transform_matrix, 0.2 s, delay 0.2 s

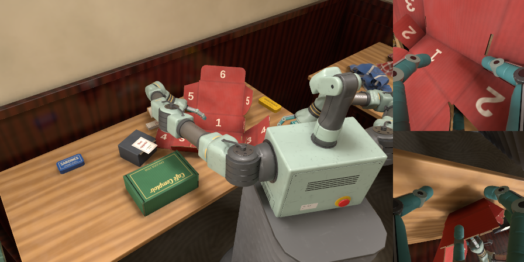R 358 -103 877, 12 46 -88, -26 87 42, 86, tips 0 -51 147, 44 26 147, -44 26 147. L 591 245 826, -17 -74 -65, -40 65 -64, 88, tips 0 48 146, 47 -27 147, -47 -27 147. Base. Camera -542 457 1796, 73 -14 -67, -18 -98 0
right matrix: -0.957 -0.265 0.120 0.358 -0.182 0.868 0.462 -0.103 -0.227 0.421 -0.878 0.877; gripper: 0.086; thumb: 0.000 -0.051 0.147; index: 0.044 0.026 0.147; middle: -0.044 0.026 0.147
left matrix: -0.899 -0.404 -0.172 0.591 -0.153 0.655 -0.740 0.245 0.411 -0.639 -0.650 0.826; gripper: 0.088; thumb: 0.000 0.048 0.146; index: 0.047 -0.027 0.147; middle: -0.047 -0.027 0.147
base: 0.000 0.000 0.000

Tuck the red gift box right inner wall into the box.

right matrix: -0.958 -0.268 0.103 0.355 -0.193 0.866 0.461 -0.108 -0.213 0.422 -0.881 0.878
left matrix: -0.883 -0.438 -0.170 0.589 -0.174 0.641 -0.747 0.245 0.436 -0.630 -0.642 0.809; gripper: 0.113; thumb: 0.000 0.084 0.141; index: 0.047 -0.028 0.147
